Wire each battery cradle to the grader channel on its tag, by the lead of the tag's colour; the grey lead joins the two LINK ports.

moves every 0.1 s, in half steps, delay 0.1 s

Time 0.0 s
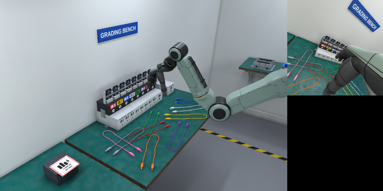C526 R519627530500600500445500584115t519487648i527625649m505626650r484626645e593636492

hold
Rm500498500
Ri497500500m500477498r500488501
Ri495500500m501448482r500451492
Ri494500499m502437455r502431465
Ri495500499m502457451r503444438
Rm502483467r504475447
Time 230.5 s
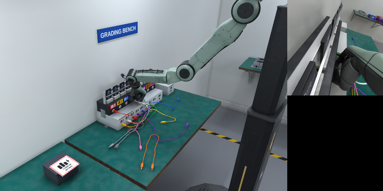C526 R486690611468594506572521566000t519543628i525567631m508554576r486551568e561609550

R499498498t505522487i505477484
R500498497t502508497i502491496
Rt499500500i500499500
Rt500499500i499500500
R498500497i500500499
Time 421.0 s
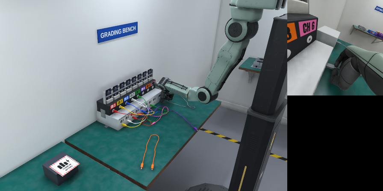C526 R543709651480596518564499577001t522541629i525569631m508553590r487548580e594644550

Rt500504500i501495500
Rt500504500i500500499
Rt501506497i501493496m500500499
Rt503517490i504482489m500500496r500501497
Rt504525483i506475482r500500496
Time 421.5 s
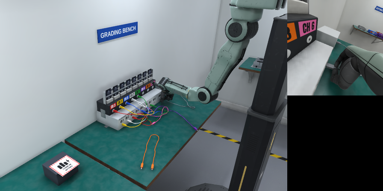C526 R543709651480596518564499577000t522544629i525566631m508553589r487548580e594644550

Rt503521487i505479486m500500496
R494498502t502517491i503483490m500500496r500500497
R491498504t502513493i503487492m500500496r500500497
R488496507t502514492i503485491m500500496r500500497
R483496508t503517490i504482488m500500496r500501497
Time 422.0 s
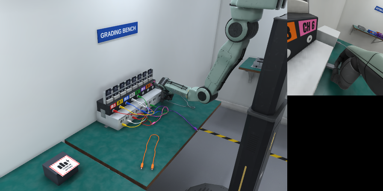C526 R543710651481596518564499577000t522545628i525564631m508553582r487549574e594644550

R482496509t504520488i505480486m500500496r500501497
R480496510t504523486i505477484m500500497r500501497
R479494508t505525484i506475481m500501497r500501497
R479494508t506527482i506473479
Rr500501498
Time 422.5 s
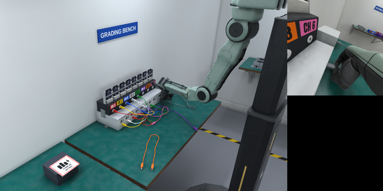C526 R543710651481596518565499576000t521546627i525564631m508553577r487550569e593644551

R480496510r500502499
R481494512
hold
hold
R489492506
R497492500
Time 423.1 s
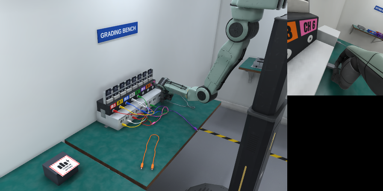C526 R543710651481596518565499576000t521547627i525564630m508554576r487552567e593644551

R497494500t504519488i504481486m500499503r500498503
Rt502504497i501497496m500498508r500497508
Rt501493501i499509500m500499508r500499508
Rt501491501i499510500m500500507r500498508
R498496501t500491501i498510500m500500507r500499505
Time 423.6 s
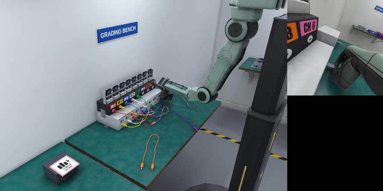C526 R543709651480596518564499577000t522545628i525568630m508552583r487550574e594644550

Ri499504500r500499503
Rt500499500
R503500498t500501500i500499500
R508492491i500499500
R515482486
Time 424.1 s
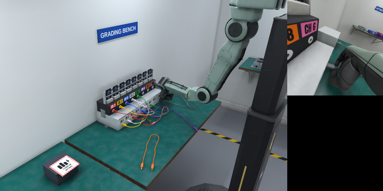C526 R543709651480596518564499577008t522537628i524576630m508552590r487548579e594644550

R524474482
R527470480
R526476481
R519482486
R510490493
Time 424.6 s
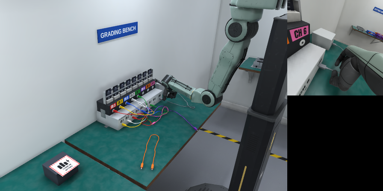C526 R549702646480596518564499577007t522538628i524576630m508552590r487548580e600646544

hold
hold
R497492482497496502500t500497500i500502500
R495482459494490505500t500495500i499505500
R493474438492482506500
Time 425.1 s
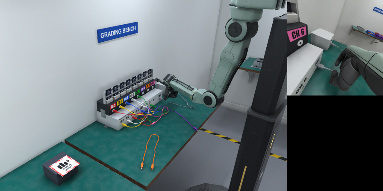C526 R550700643479596517563500578008t522537628i524576630m508552590r487548580e602647542

R492470419486474508500
R490464403480466510500
R486460394476458511500
R483460390473452510500
R482462389470446510500
